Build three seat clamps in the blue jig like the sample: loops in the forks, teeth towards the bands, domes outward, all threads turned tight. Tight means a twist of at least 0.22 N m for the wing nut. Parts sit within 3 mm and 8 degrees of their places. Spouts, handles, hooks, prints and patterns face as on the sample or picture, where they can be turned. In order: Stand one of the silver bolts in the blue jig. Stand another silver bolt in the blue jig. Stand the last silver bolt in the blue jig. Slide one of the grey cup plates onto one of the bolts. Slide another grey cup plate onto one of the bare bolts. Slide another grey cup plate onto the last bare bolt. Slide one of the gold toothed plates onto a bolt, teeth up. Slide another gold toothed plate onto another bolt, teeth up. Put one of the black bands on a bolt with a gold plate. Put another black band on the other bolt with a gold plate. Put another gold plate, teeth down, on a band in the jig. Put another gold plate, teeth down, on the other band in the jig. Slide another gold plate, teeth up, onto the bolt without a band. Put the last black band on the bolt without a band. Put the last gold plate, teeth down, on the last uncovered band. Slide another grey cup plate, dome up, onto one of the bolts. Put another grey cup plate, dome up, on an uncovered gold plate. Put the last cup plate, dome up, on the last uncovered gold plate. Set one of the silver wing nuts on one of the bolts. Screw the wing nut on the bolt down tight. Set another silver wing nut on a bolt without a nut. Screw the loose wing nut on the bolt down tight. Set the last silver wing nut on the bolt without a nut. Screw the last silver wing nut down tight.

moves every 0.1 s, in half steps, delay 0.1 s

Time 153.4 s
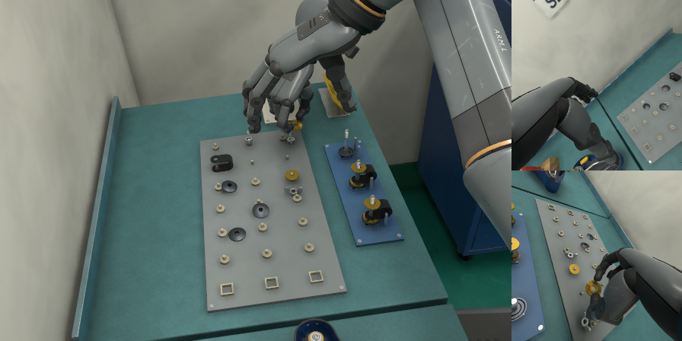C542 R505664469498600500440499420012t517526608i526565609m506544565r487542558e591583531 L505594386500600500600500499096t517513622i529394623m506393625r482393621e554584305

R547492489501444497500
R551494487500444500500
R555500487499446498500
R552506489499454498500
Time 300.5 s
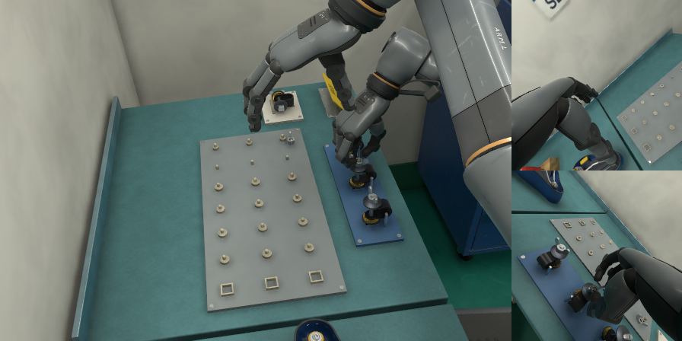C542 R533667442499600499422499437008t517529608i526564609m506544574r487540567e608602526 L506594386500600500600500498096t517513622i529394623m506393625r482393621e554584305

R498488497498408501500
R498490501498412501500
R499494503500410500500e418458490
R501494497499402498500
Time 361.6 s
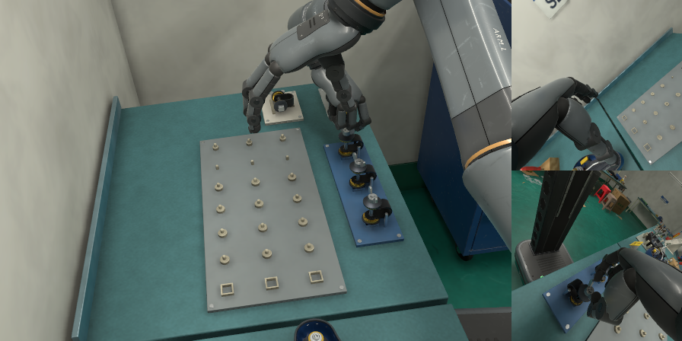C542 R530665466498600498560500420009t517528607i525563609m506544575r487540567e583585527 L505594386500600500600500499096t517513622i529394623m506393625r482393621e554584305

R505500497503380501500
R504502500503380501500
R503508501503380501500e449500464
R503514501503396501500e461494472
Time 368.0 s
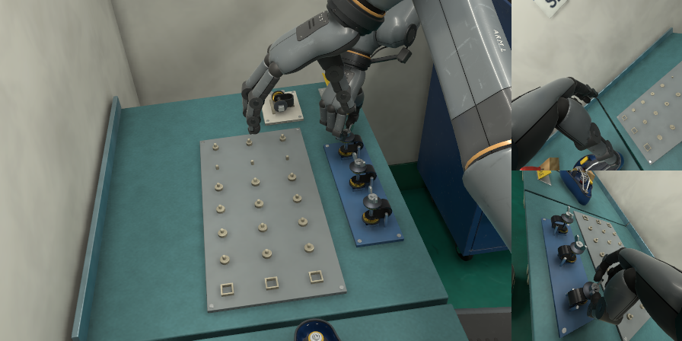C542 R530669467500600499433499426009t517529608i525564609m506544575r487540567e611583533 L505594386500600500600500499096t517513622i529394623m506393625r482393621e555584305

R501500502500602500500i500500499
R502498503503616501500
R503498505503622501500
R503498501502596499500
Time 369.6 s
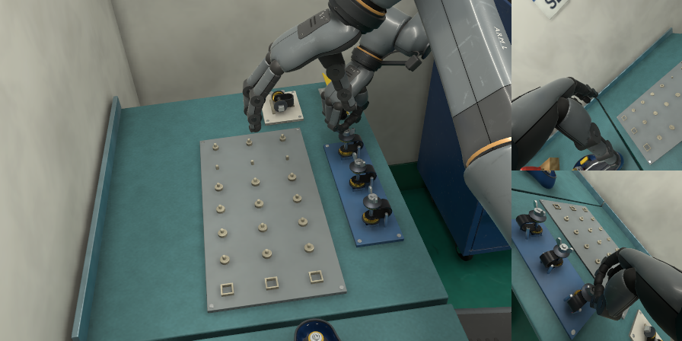C542 R530667467499600499418498442000t518537605i525557607m506544573r487540565e620591531 L505594386500600500600500499096t517513622i529394623m506393625r482393621e555584305

hold
R501498502
hold
hold
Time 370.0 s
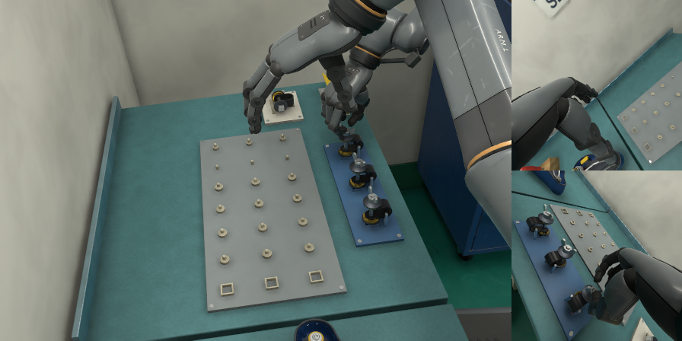C542 R530667467498600499419498441005t517531608i525562609m506544575r487540567e620591531 L506594386500600500600500499096t517513622i529394623m506393625r482393621e555584305

hold
hold
hold
R502498499500470500500
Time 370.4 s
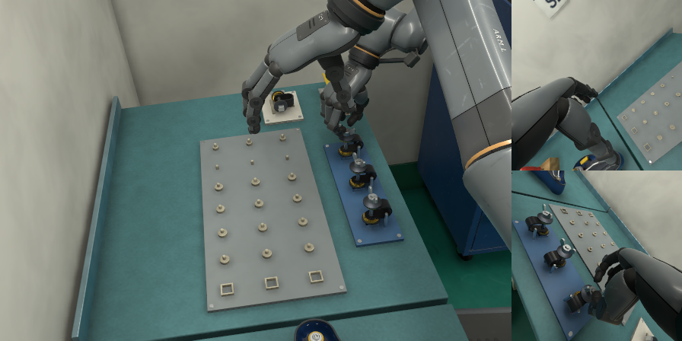C542 R530667467499600499419498441005t517531608i525562609m506544575r487540567e620591531 L505594386500600500600500499096t517513622i529394623m506393625r482393621e555584305

R500496500500442500500
R494494506502432499500e416418517
R495494503502430499500
R499492498500426500500
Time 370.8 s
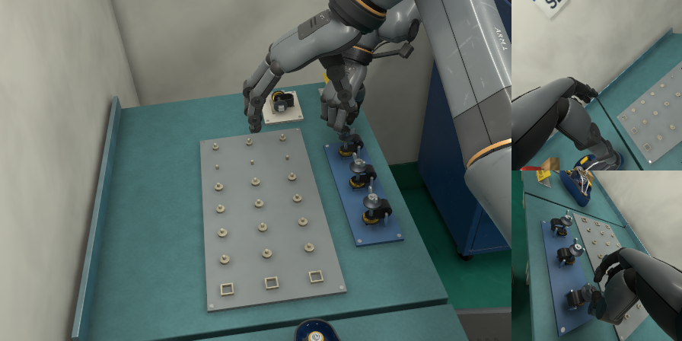C542 R530666467499600499442499418005t517531608i525562609m506544575r487540567e608578534 L505594386500600500600500499096t517513622i529394623m506393625r482393621e555584305

R502490496498424501500
R503492493498410501500
R501496494500394500500
R500498496500382500500
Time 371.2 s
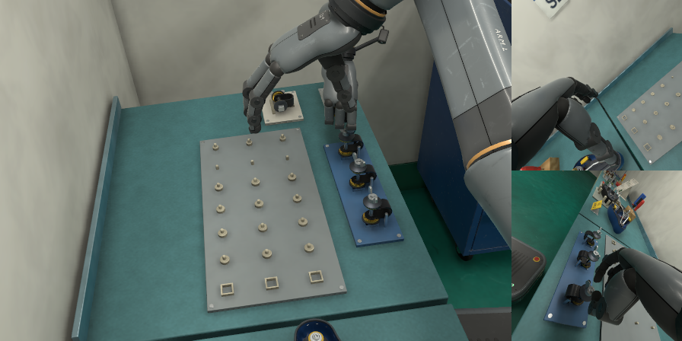C542 R530665467498600499496499400005t517531608i525562609m506544575r487540567e597580533 L506594386499600500600500499096t517513622i529394623m506393625r482393621e555584305

R501498494500380500500
R501498494500380500500
R503498498502380499500
R506498499503380501500e430514456
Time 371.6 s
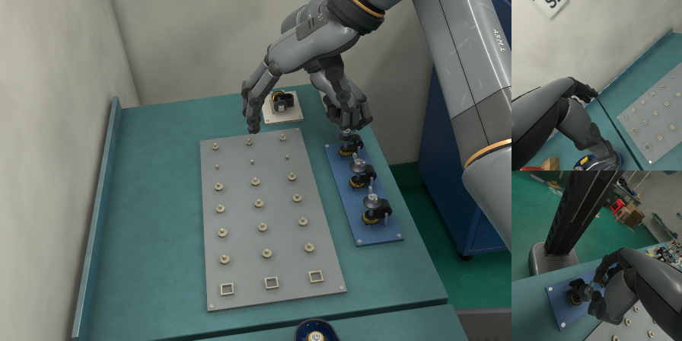C542 R530665465498600498581500441005t517531608i525562609m506544575r487540567e578592522 L505594386500600500600500499096t517513622i529394623m506393625r482393621e555584305

R504500500503382501500
R503506498501382502500e436478465
R503514498501386502500e444472471
R501518502503458501500e478492488
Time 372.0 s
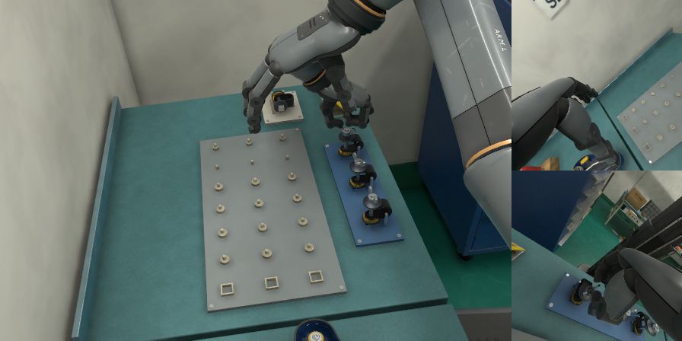C542 R531665465499600498599502513005t517531608i525562609m506544575r487540567e568591517 L505594386500600500600500499096t517513622i529394623m506393625r482393621e555584305

R500520500502552499500
R498512501499604498500
R497506502499618498500
R497500502499620498500
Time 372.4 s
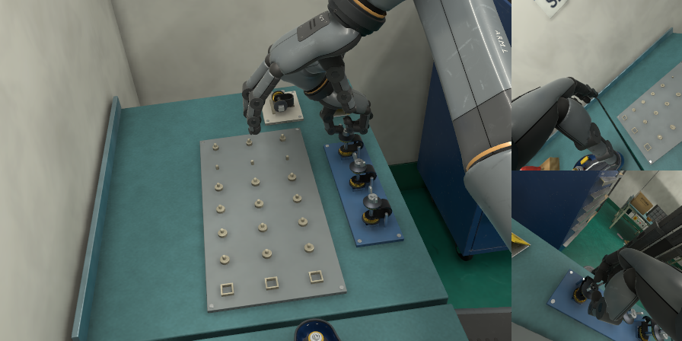C542 R531669465499600499599501487005t517531608i525562609m506544575r487540567e571590519 L505594386500600500600500499096t517513622i529394623m506393625r482393621e555584305

R496498500499620498500
R498500501499618498500e569468546
R499500503499620498500
R498500504499620498500t501500500
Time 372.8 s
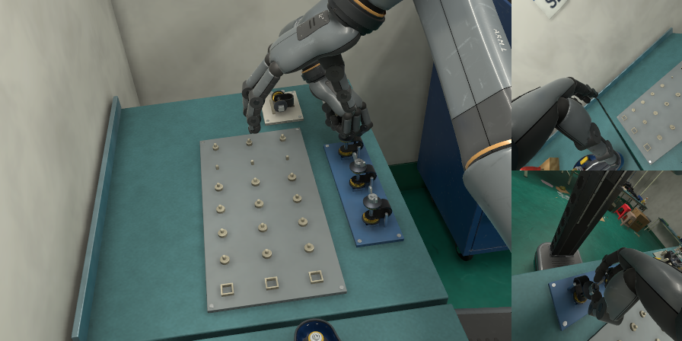C542 R530669466499600500554500416006t517531608i525562609m506544575r487540567e585585528 L505594386500600500600500498096t517513622i529394623m506393625r482393621e555584305

R498500504497618499500
R500500504498602501500
R502500503500582500500
R501500502500572500500t501500500
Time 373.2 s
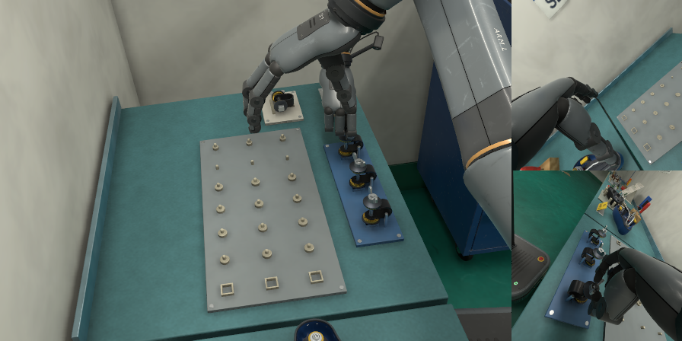C542 R529669467499600499485499401006t517531608i525562609m506544575r487540567e596577533 L506594386500600500600500498096t517513622i529394623m506393625r482393621e555584305

R502500499498568501500e554506507
R504500495498566501500e575550500
R505498497498566501500
R503498501498570501500
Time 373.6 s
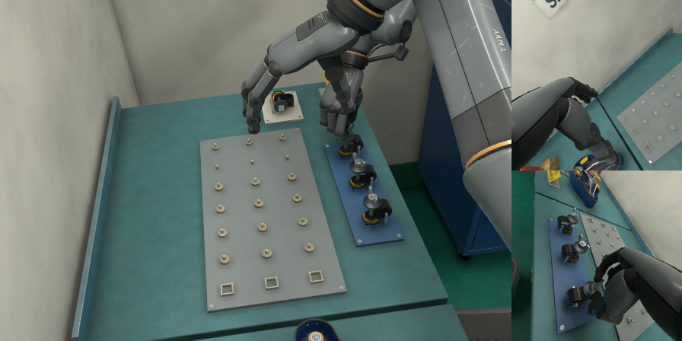C542 R530669467500600499434499425006t517530608i525562609m506544575r487540567e611582533 L505594386500600500600500499096t517513622i529394623m506393625r482393621e555584305

R502500499500586500500i500501501
R501500502501606502500
R503498505503618501500
R503498505502614499500
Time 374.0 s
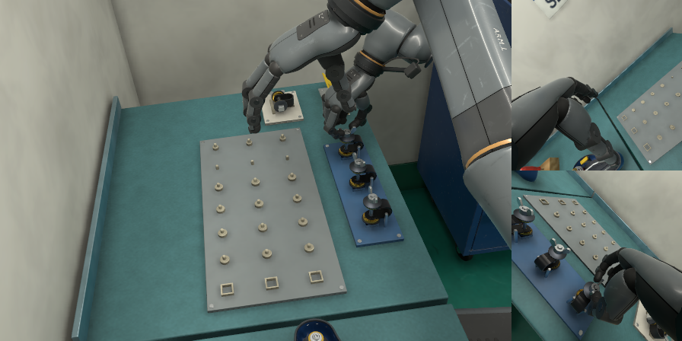C542 R530669467500600498402499482006t517530608i525563610m506544575r487540567e632610518 L505594386500600500600500499096t517513622i529394623m506393625r482393621e555584305

R501496502501542502500t501500499e526558436
R496492498501450502500i500499499
R496490500501398502500
R497490499501386502500
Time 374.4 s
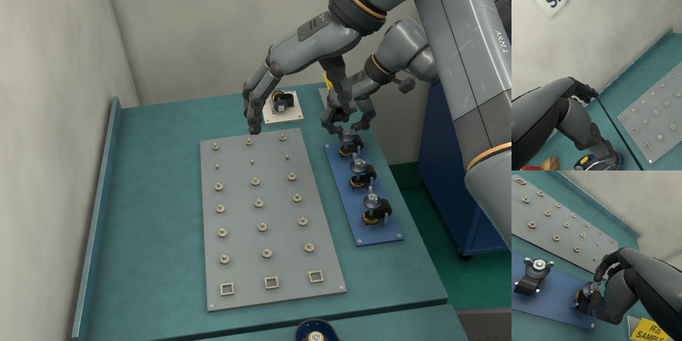C542 R530668467499600499401499489006t518530607i525563609m506544575r487540567e631607520 L505594385500600500600500499096t517513622i529394623m506393625r482393621e555584305

R496490498498398501500t500500501
R496490498498418501500t499500501
R497492499500430500500
R498492501500430500500
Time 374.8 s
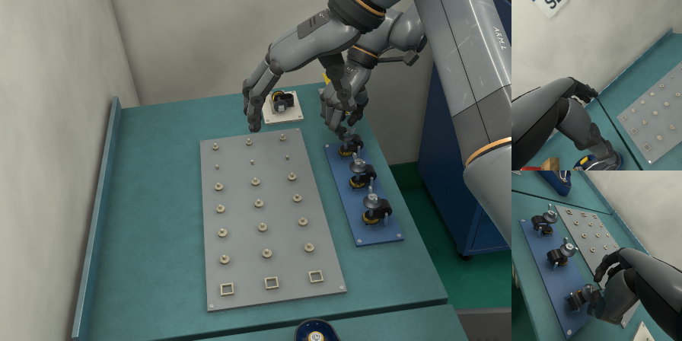C542 R530667467499600499431499428006t517530608i525562609m506544575r487540567e610580534 L505594386500600500600500499096t517513622i529394623m506393625r482393621e555584305

R499492503500428500500
R500492500500426500500
R501492494497422499500
R500494493497404499500
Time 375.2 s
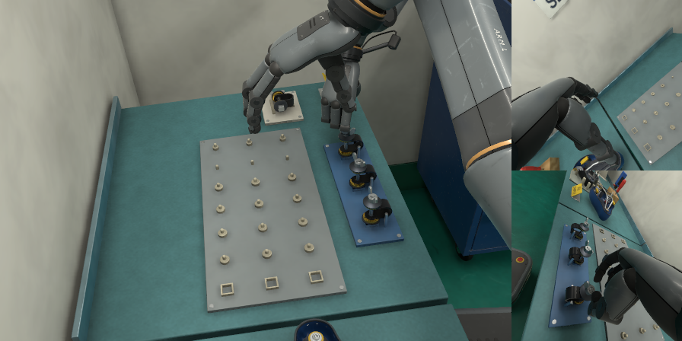C542 R529666467498600500476499403006t517530608i525562609m506544575r487540567e599577533 L505594386500600500600500499096t517513622i529394623m506393625r482393621e555584305

R502496492500388500500
R502498492500382500500
R503500493500380500500
R504498495502380499500
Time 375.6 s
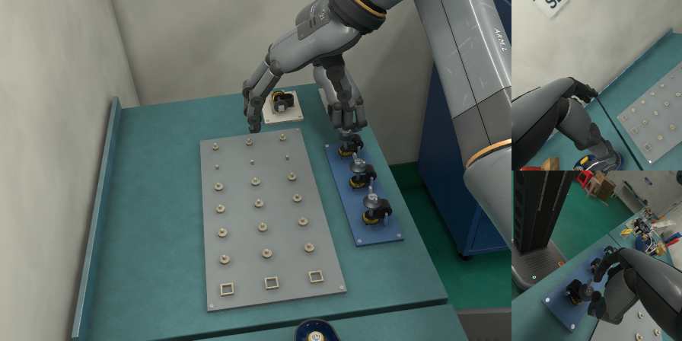C542 R530665466498600499543500410006t517530608i525562609m506544575r487540567e588586529 L505594386500600500600500499096t517513622i529394623m506393625r482393621e555584305

R505498497503378501500e419516454
R503498498503378501500
R504500500503380501500
R504508500502380499500
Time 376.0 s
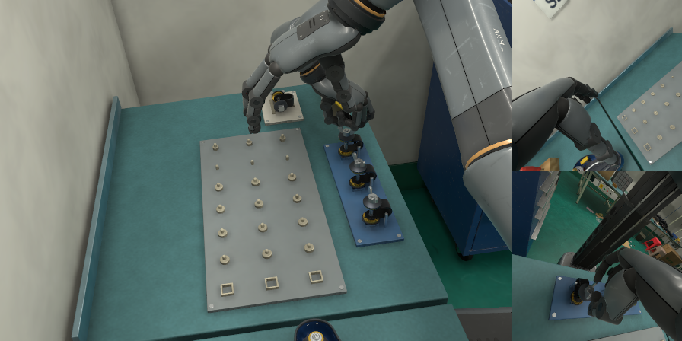C542 R530665465498600498599502487006t517530608i525562609m506544575r487540567e570592518 L505594386500600500600500499096t517513622i529394623m506393625r482393621e555584305

R504516500502402499500
R502518499502482499500
R499516498500562500500
R497510499500600500500
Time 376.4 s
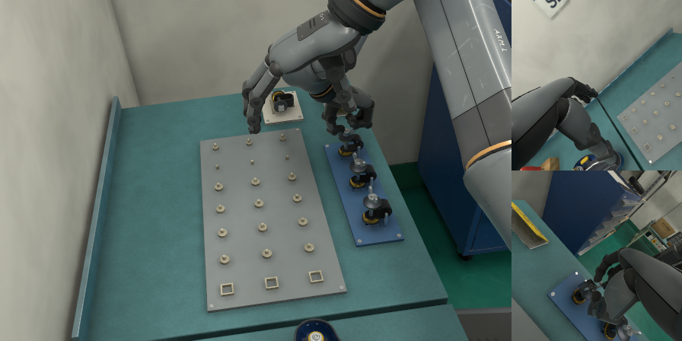C542 R531668465499600499595501532006t517530608i525562609m506544575r487540567e567593515 L505594385500600500600500499096t517513622i529394623m506393625r482393621e555584305

R496504500499608498500
R497500502499610498500
R498500501499610498500
R498500501499610498500t501500500
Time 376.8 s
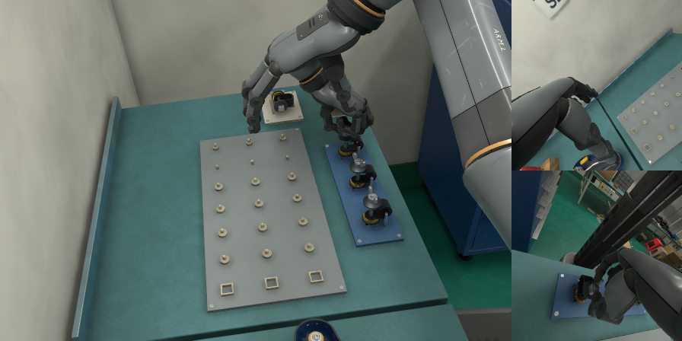C542 R530669465499600499585501448006t517530608i525562609m506544575r487540567e579593522 L505594386500600500600500498096t517513622i529394623m506393625r482393621e555584305

R497500502499608498500
R499500503499608498500
R499500503499608498500
R499500503500606500500e567446531
